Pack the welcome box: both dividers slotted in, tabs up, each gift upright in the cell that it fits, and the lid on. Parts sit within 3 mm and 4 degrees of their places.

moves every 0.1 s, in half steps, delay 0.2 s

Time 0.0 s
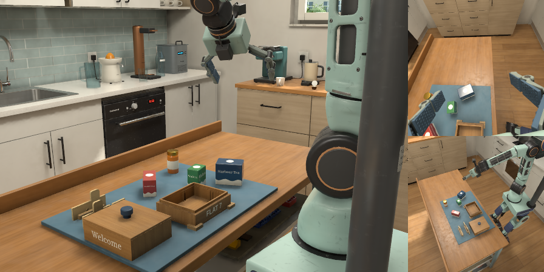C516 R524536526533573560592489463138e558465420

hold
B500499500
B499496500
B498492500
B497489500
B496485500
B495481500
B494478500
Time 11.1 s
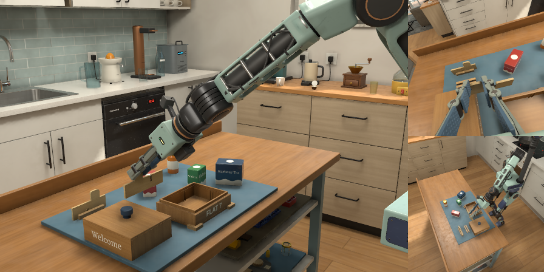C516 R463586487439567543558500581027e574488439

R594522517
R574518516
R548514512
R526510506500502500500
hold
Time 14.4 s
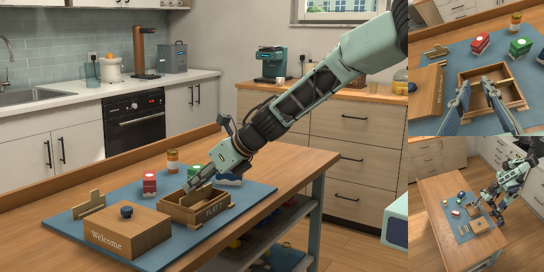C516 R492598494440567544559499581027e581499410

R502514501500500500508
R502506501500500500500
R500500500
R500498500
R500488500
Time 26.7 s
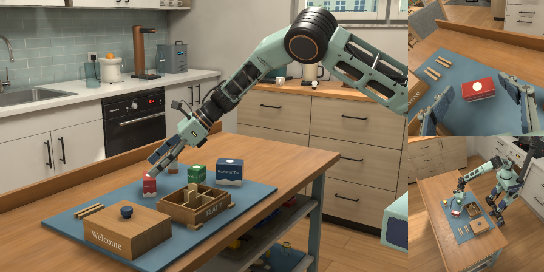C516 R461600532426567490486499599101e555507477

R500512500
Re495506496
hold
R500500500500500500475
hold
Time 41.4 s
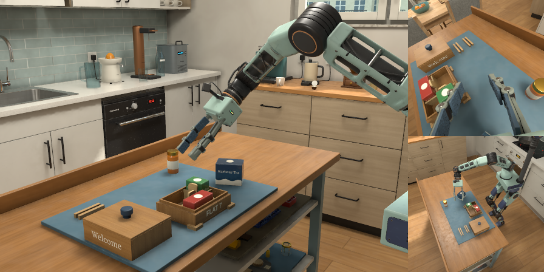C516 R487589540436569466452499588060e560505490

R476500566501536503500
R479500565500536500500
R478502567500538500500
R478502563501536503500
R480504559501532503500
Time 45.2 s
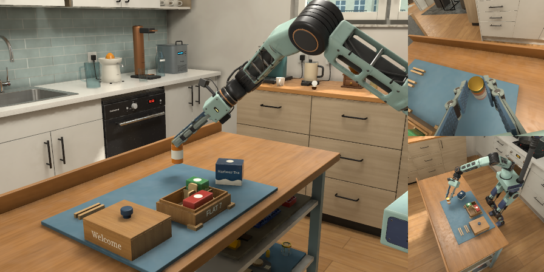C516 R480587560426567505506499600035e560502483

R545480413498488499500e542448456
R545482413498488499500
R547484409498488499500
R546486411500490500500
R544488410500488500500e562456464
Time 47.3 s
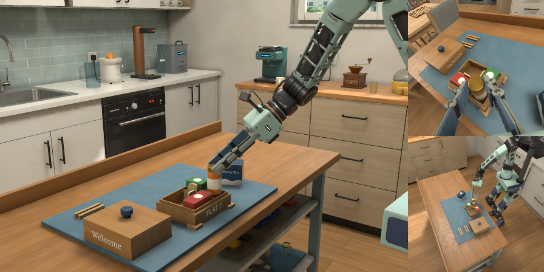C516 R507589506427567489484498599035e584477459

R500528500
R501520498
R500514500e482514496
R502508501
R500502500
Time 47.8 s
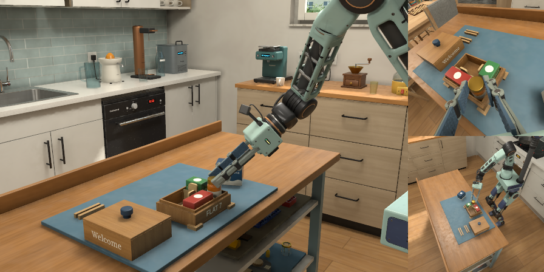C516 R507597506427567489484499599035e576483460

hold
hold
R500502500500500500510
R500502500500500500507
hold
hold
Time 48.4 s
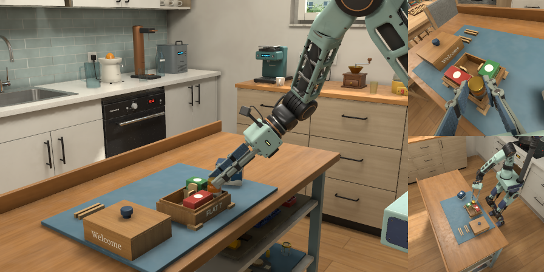C516 R508598506426567489484498599036e574484460

R500494500
R500484500
R501466503500502500532
R503448508
R510454529500506496500
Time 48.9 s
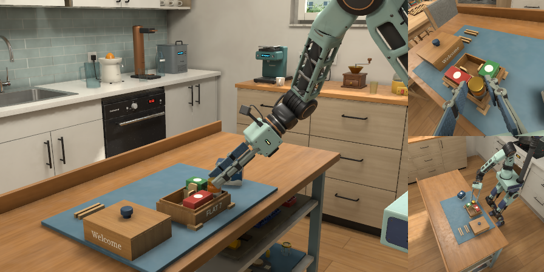C516 R508597506426567489484498599042e576483460

R522474564501514489500
R531492586500520487500e500500513
R534502595500522487500e486508515
R534506595500522487500e480514519
R534508595500522487500e475516519
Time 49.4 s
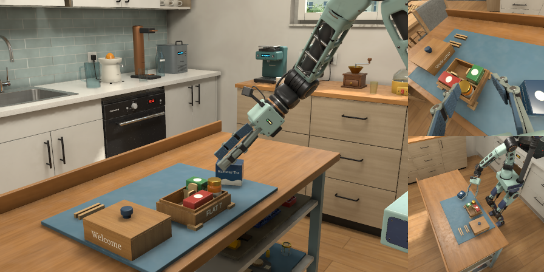C516 R512588518430571496494499600074e584477461

R531510586499522488500e472518520
R528510576499520488500e472520520
R522510560500514491500
R514508540500510496500
R507506521501506498500
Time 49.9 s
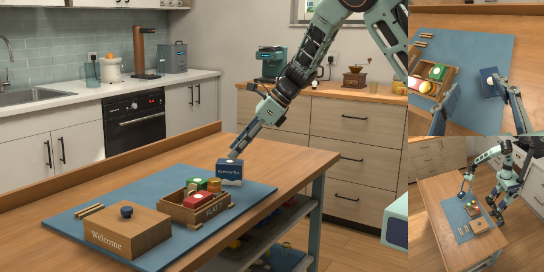C516 R521590543440579509514500599074e577482468

R502504505501502498500
hold
hold
hold
R497506501
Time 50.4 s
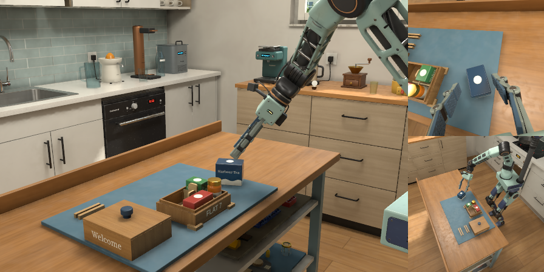C516 R523591548442581511519500598074e575484470

R494514504
R493524505
R493528505
R495526502
R499518502
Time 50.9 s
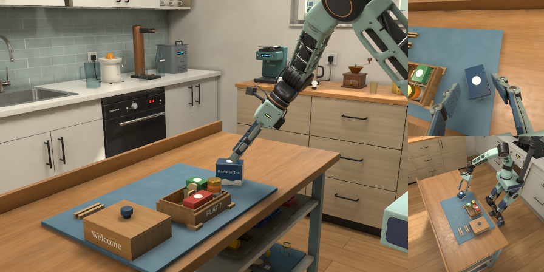C516 R522595549442581511519500598074e573486471

R501510498
hold
R500500500
R500500500502500501475
R500500500
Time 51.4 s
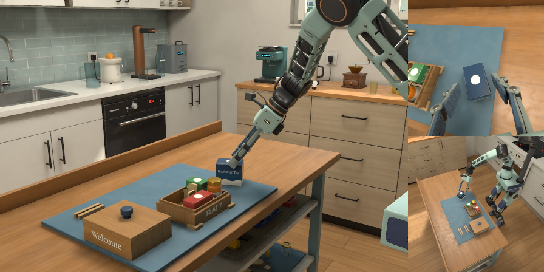C516 R522598549442581511519500598074e570488473

hold
hold
R500498500
R500488500
R500474500500500500495
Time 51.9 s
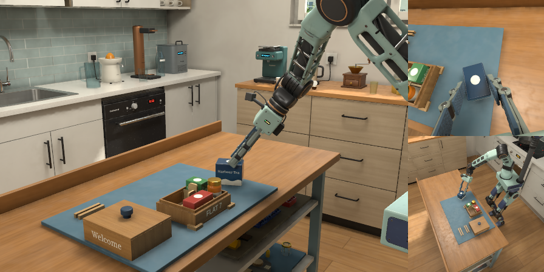C516 R522598549442581512519499598052e570488472

R495454493500494500500e519482485
R486440482500488500500e525478481
R476442468500478500500
R467454457500470500500
R462464450498466499500
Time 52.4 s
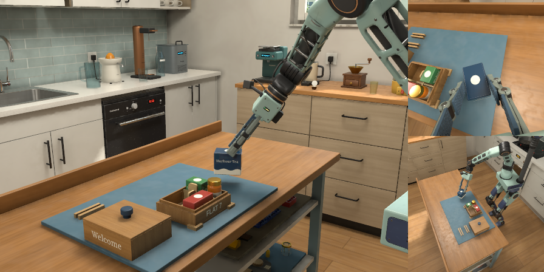C516 R520588546442581508512499599052e574484469

R461472448500464500500
R462478450499464502500
R462480450499464502500e490508502
R462484450500464500500
R462488450499466502500
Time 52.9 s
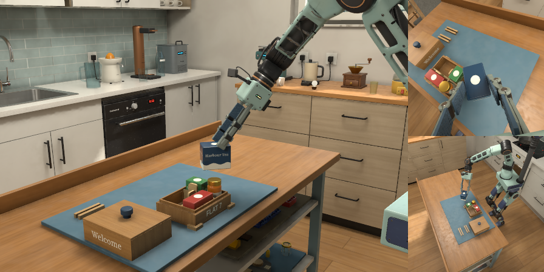C516 R509579533443581488479499598052e577482468

R463490453499466502500
R463494453499466502500
R461498452500466500500
R461498452500466500500
R461502452499466502500e470526503
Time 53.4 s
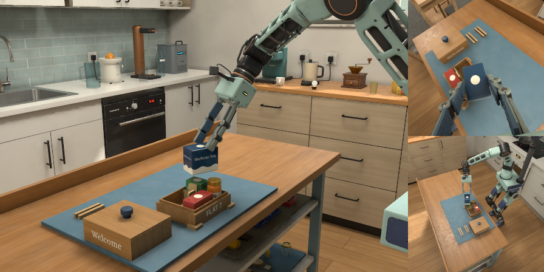C516 R498577519450581470448499585052e573485469

R464508451499466502500
R466514455499468502500
R471516464499474502500
R479516474500482500500
R487512485500488500500
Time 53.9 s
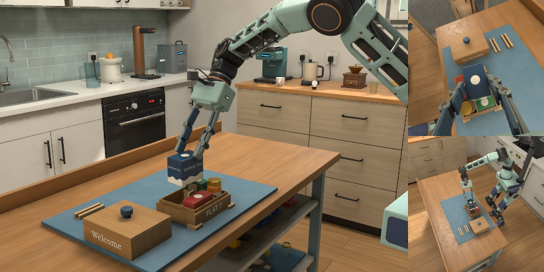C516 R488579506462581456424499565052e565493471

R495504493
hold
hold
hold
hold
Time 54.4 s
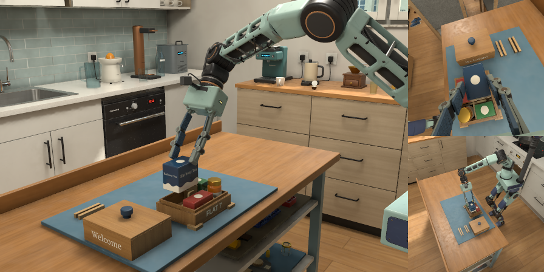C516 R486581503465581453419499559052e562496472

R500510500
R501524498497500501500
R500544500
R499554502
R498550499
R500540500
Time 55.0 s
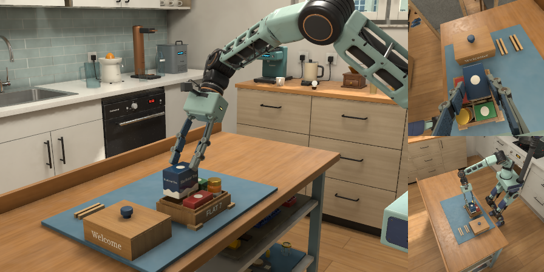C516 R486587503465581452419500559052e561498473

R502526501
R502518501
R500510500
hold
hold
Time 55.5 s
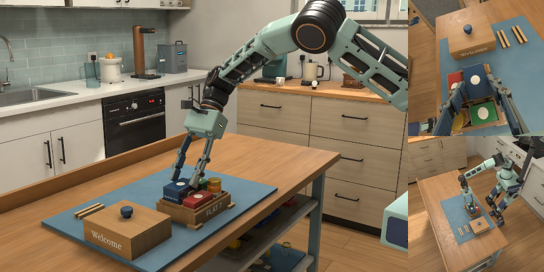C516 R486597503465581452419500559052e558502474

R500500500500500500510
R500500500500500500505
hold
hold
R500498500
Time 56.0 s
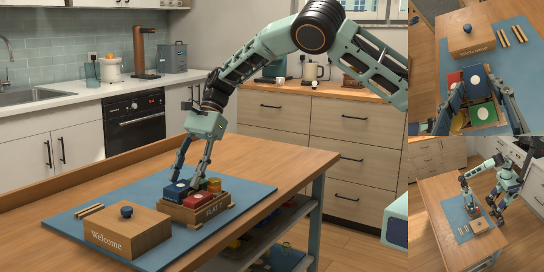C516 R486597503465581452419500559060e558502474

R500486500
R497474496500500500492
R484464479499502502500e506490483
R465462458494506504500e506490474
R448474434490508506500
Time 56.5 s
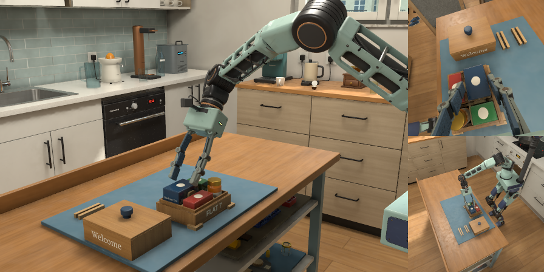C516 R485594503465581452419500559052e559501474

R436488422489508508500
R430498415491508509500
R430500415490508511500
R438502423488508510500
R445506431491508509500e489514472
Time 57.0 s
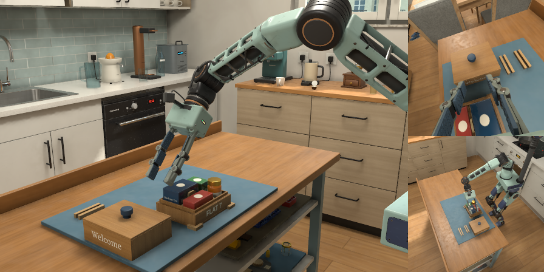C516 R471588485457574449423500564049e559500466

R458508448495506506500
R476506468496504505500
R490502488
hold
hold
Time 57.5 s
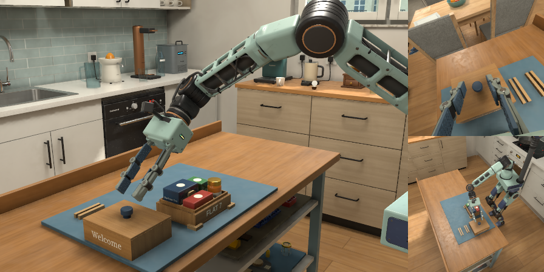C516 R457590469449568446427500568049e556503461

hold
R499510497
R496520494500502500500
R496532494
R498538495
R499536497
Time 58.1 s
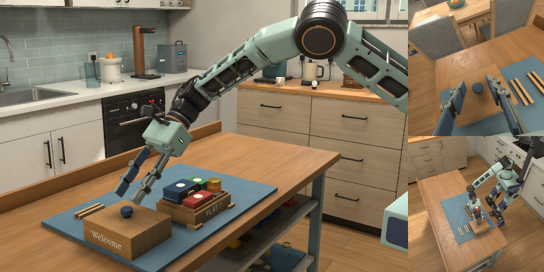C516 R457591468449567446427499569049e556504460

R500526500
R500514500
hold
hold
R500498500500500500468
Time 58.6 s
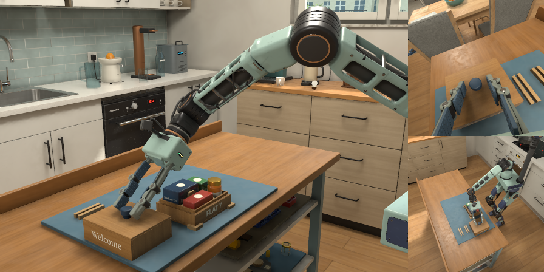C516 R456600467448567447428500569049e553507461

hold
hold
hold
hold
hold
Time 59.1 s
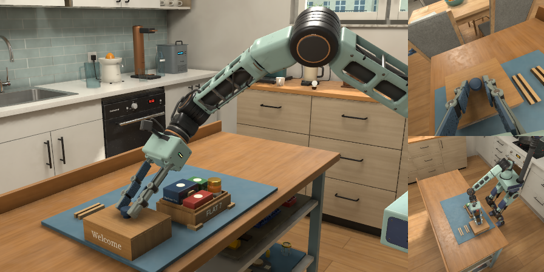C516 R456600467448567447428500569027e553507461

R500498500
R500488500
R502474501499502502500
R505456509498510504500
R505446518496520505500
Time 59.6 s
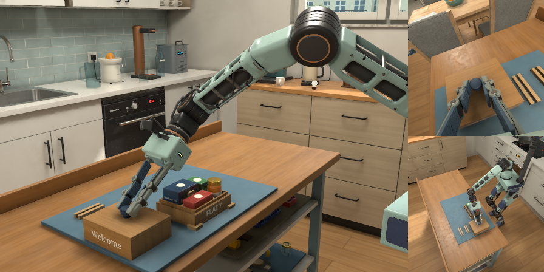C516 R456599467448567447428500569027e554507461

R508444524493528505500
R510452529495532506500
R510462529495532506500e537458483
R510466529495534506500e537464483
R513470529495534506500e539464484
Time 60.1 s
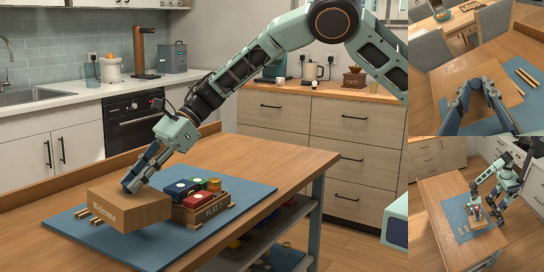C516 R458586472435562456444499583027e563495459

R516472530497534505500
R517474528498534504500
R518476527498534504500
R521480526498534504500
R525482526499534502500
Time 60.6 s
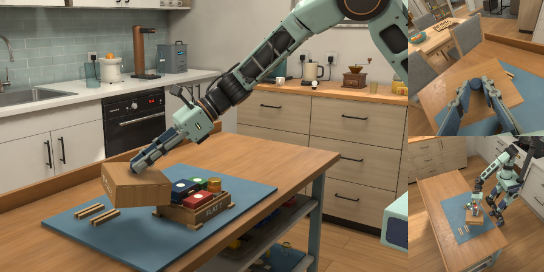C516 R462578481421557478474500596027e573485454

R528484525498536499500
R528488525499536497500
R531490524500534496500
R533492523498534495500
R538494523496534494500
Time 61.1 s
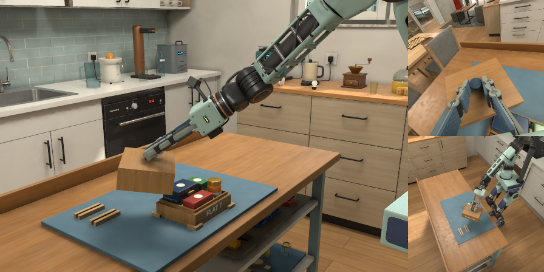C516 R469573488417556505508502600027e585478448

R539498521497534492500
R540500524497534492500
R540502522497534492500
R542506523495534491500
R540512522494532490500
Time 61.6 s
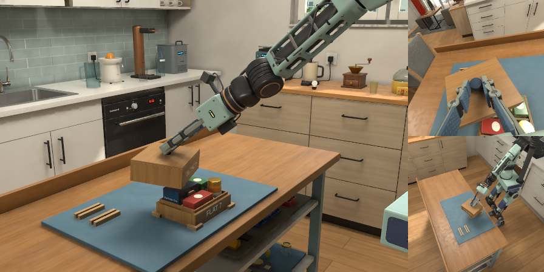C516 R479572493426561527536502593027e593475441

R539518521493530492500
R535520519495526493500
R525516512496518494500
R514510507497510496500
R507504504
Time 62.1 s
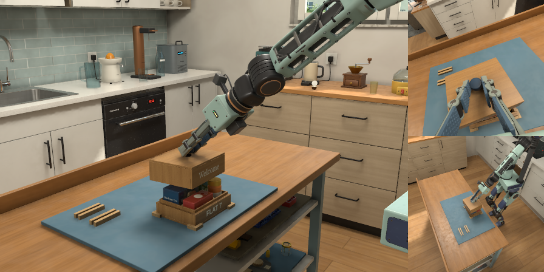C516 R491576500443569545565503576027e594476436

R502500501500502500500
hold
hold
hold
R501506498
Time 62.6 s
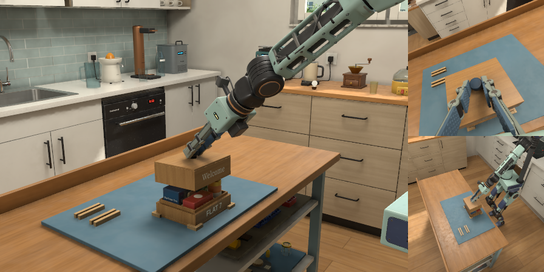C516 R493577501447571547569503573027e594477435

R501516498
R500528500
R500536500
R502532501
R502522501
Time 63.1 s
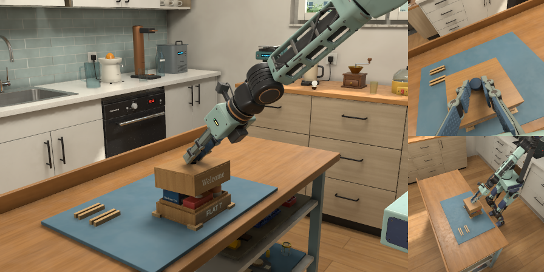C516 R493582500447570547568503573027e591478434

R502518501
R500518500
R501512494
R503508490
R503508490504502502500
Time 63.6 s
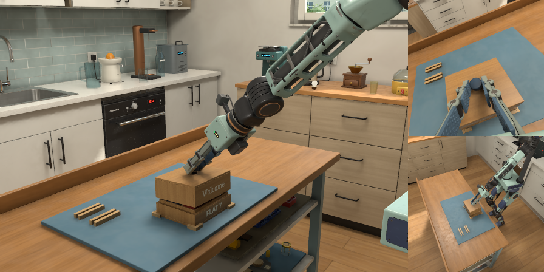C516 R493588500447570547569503573027e587482430

R501508494508502502500
R500508496508500502500
R501508498505500503500
R500506500504500502500
hold
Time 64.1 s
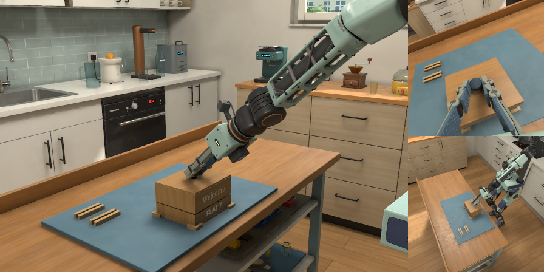C516 R494590498446568550569501573027e585487422

hold
R500502500501500498510
hold
hold
hold
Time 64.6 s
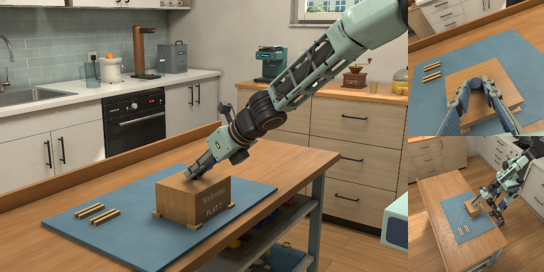C516 R494591498446567551569500572033e584489420

R500498500
R500490500
R500478500
R503460499499500502500
R504448497
R504464497
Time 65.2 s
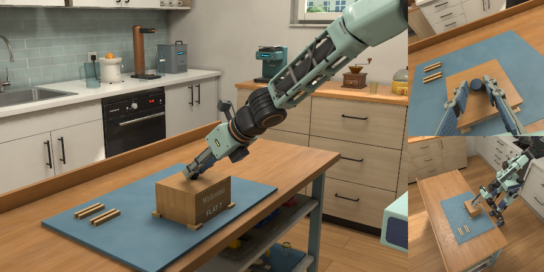C516 R494588498446567552569499572037e586488421

Re509488513
hold
Re501494512
hold
Re502490519
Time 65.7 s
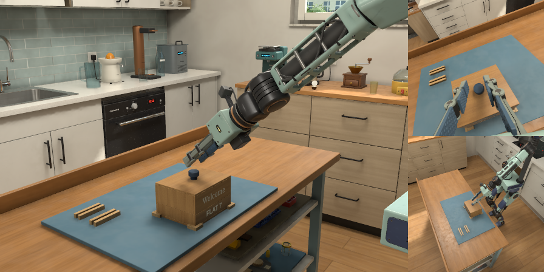C516 R494581498446566551569500572037e591482425

R501502498
Re503484530
hold
R503496499498500499540e508478548
R515472483498500499540e538460568
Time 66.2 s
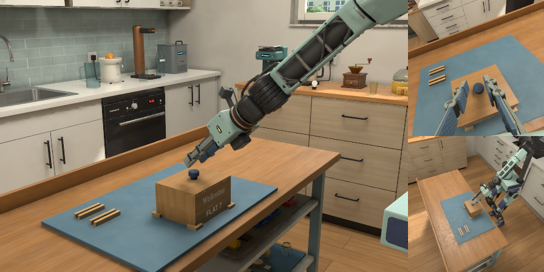C516 R494581498446566552569500572037e592480430

R528440474500500500540
R534436467500498500534
R530448470e562470559
R521466479e543480548
R514478489e524490528
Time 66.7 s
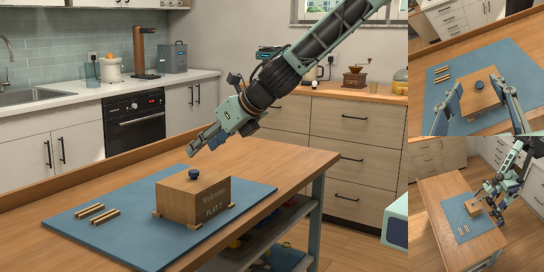C516 R498573494445566551569501573065e605470445

R505490494e510496512
Re501500503
R500500500
hold
hold
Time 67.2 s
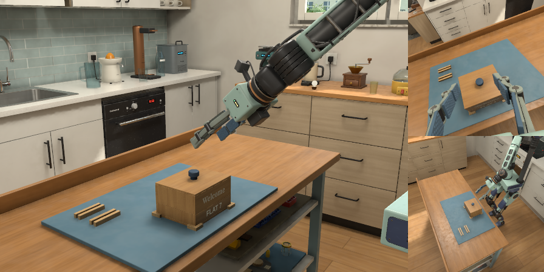C516 R503566490445567551569500573080e611467452

hold
hold
hold
hold
hold
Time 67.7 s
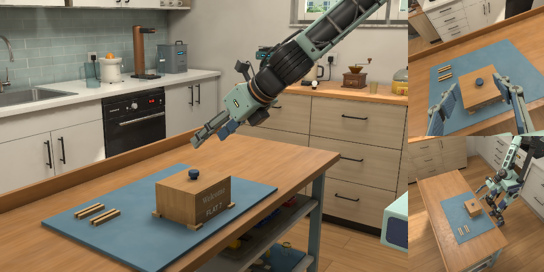C516 R503566490445567551569500573080e612467452

hold
hold
hold
hold
hold
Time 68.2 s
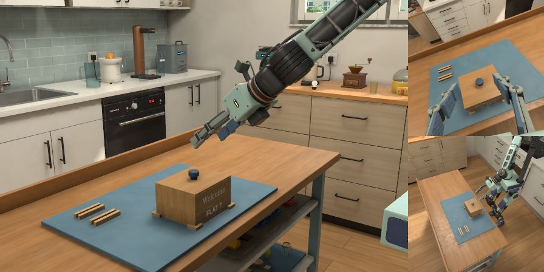C516 R503566490445567551569500573080e612467452

done
